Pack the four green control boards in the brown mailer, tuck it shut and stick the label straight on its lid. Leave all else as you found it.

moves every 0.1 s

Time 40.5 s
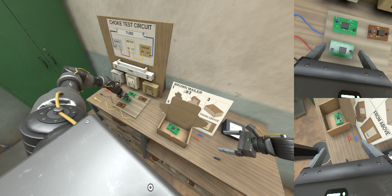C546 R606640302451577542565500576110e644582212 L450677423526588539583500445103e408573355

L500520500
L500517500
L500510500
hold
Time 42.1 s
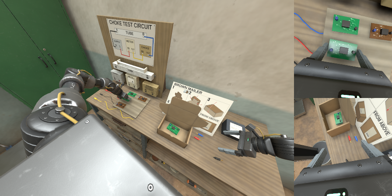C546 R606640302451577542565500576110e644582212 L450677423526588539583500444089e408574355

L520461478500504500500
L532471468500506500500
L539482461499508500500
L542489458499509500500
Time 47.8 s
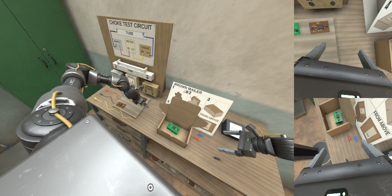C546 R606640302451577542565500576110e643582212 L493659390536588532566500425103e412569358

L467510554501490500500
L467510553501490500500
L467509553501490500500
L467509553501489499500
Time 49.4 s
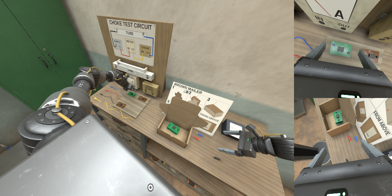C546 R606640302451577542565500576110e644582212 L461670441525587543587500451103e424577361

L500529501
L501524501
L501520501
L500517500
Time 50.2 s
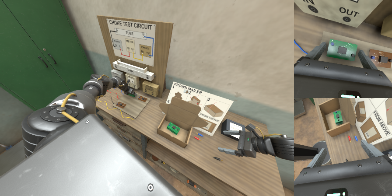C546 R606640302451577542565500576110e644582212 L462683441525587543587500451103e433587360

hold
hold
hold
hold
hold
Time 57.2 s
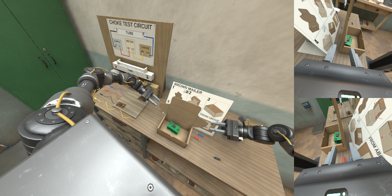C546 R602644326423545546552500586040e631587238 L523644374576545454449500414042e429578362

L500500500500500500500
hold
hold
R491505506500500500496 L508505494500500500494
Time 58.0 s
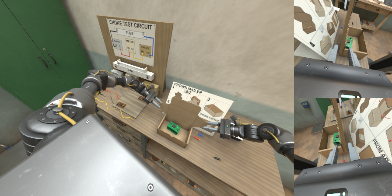C546 R595649331423545546551500586032e627591243 L530648370576545454448500414033e433582362

R494503503 L505503496
hold
R500499499500500500468 L500499499500500500468
hold
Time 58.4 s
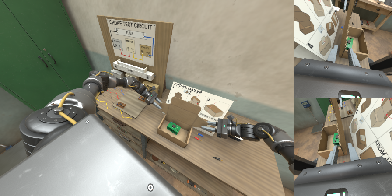C546 R594649331423545545551500586032e626591244 L531649369576545454448500414033e434583362

hold
hold
hold
R500500500
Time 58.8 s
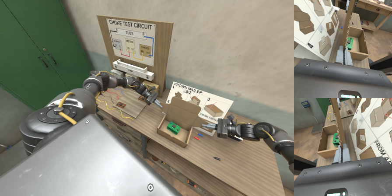C546 R594649331423545545551500586002e626591244 L531649369576545454448499414002e434583362

hold
hold
R498501498500505500500 L499500498500496500500
R496501496500510500500 L498500496501490500500
R494501493500516500500 L497500492501485500500
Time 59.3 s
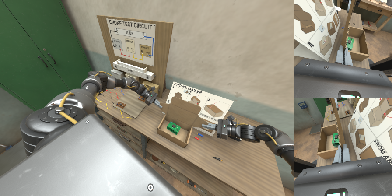C546 R594649331425546548554500584002e628594238 L531649369578545456451499413002e431583361

R494501493500519500500 L497500491500482500500e466505487
R493501493500520501500 L498500491500480500500
R493501494501520501500 L499500491500480500500
R492500494501520501500 L499500491500480499500
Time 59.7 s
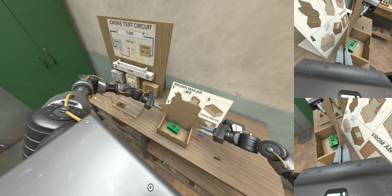C546 R592650329442547567575499566002e629607220 L529650366587546480477501403002e418586356

R492500495501520501500 L500500490499480499500
R491500496501520501500 L500500490499480500500
R491500496501520501500 L501500490499480500500
R490500497501520501500 L502500491499480499500
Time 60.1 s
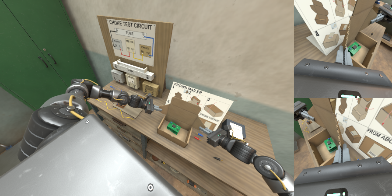C546 R589650327460546579589499546002e624616209 L529650363589546501501501400002e411589351

R490500497501520501500e483521485 L502500491500480499500
R490500498501519501500 L503500491500481499500
R490500498501519501500 L504500491500481499500
R490500499501520501500 L505500491499481499500e511524491
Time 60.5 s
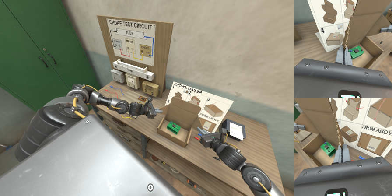C546 R586649326483546587598499520002e617624204 L529649360585545526529501404002e411596348

R490500500501520501500 L505500491500481499500
R490500500502519500500 L505500491501481499500
R489501500502519500500 L506501490501481499500
R489502500502519500500 L506501491501481498500
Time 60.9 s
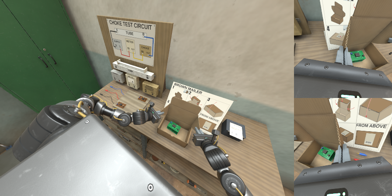C546 R582649325510545589599499489002e601635204 L531649356574545551556501417002e418610341

R489502500502519499500 L506502491501481498500
R489503500503519499500 L506503490502481497500
R488504499504519499500 L506503490502481497500
R489505500504519500500 L506504490503481497500e548548434
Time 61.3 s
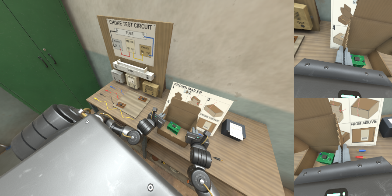C546 R578650325534542584593499463002e578643211 L533650353558542570576501435002e433632321

R489505499505518499500 L506505490503481496500e543539433
R490509497507515498500 L503509489505485494500e527527440
R490514493510511497500 L500512489507490493500e509516453
R492520490512504494500 L495518489511496493500e489508466
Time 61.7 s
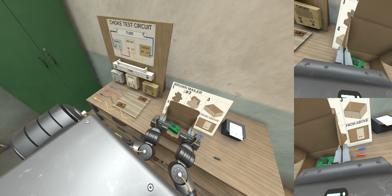C546 R575652325553531579583501444002e562645215 L534653349545531584588499453002e444644299

R494524488512499493500 L493523489513501493500e480503475
R496525490509495493500 L493523492512504495500e478501485
R498521493505495494500 L495519495508505499500e484500490
R499514496 L498513497503503501500
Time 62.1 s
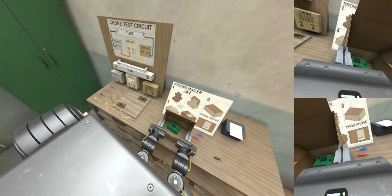C546 R573659322552511585585501448003e564646209 L532659347550511586586499450003e437644293

hold
hold
R500505500497500501500
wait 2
L500500501500500500500
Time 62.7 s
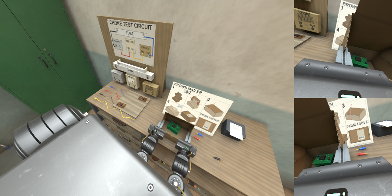C546 R573660321551510585586500448002e565646208 L531660346551510585586500449002e437644292

hold
hold
hold
L501500500500500500526
hold
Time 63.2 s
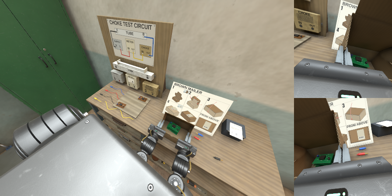C546 R573660321551510585586500448002e565646208 L531660346551510585586500448002e436644292

hold
hold
hold
L500501501
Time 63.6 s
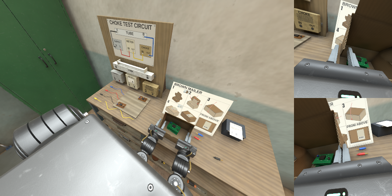C546 R573660321551510585586500448002e565646208 L531660346551510585586500448028e436644292

L498501497499501501500
L492501486498504502500
L486499476498507502500
L481497472499509501500
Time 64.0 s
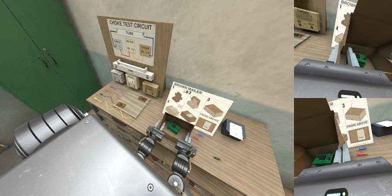C546 R573660321551510585586500448002e565646208 L528660341555512583583500444028e431643291

L479494480498510501504
L478491497495512505500
L477487513492513508506e454468548
L476484522490515510500
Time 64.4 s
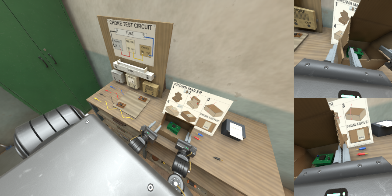C546 R573660321551510585586500449002e565646208 L520657338566520572574501432038e415636300

L478482522490515511504
L484480519492515511500
L492479515494515512505
L499479511497515513500
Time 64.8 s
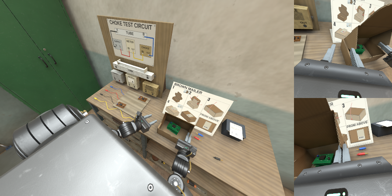C546 R573660321551510585586500448002e565646208 L513650345574536557561502420047e401615323

L504477508499516514504
L508476506500516514500
L510475505501516514505
L510476504500516514500
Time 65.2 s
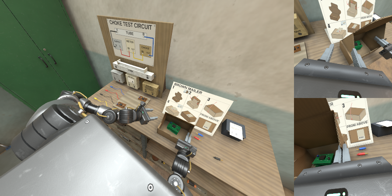C546 R573660321551510585586500448002e565646208 L515640348576552539539512409056e400595340

L510475504500517514504
L509475505500517514500
L509475505500516515505
L510476505500516515500
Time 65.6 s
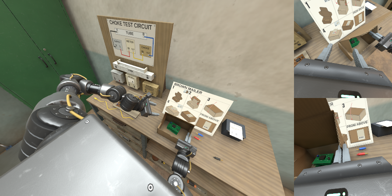C546 R573660321551510585586500448002e565646208 L518631349573563526519518403065e407579353

L511476506500516515504
L512479504500516515500
L516482501500516515500
L525485498501515515500
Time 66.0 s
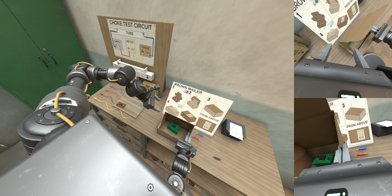C546 R573660321551510585586500448002e565646208 L522621351562578511492520402069e421569362

L535489494501515515500e569478522
L545496489501515516500e583474518
L551502485502515516500e587466512
L554505484502515516500e590459504
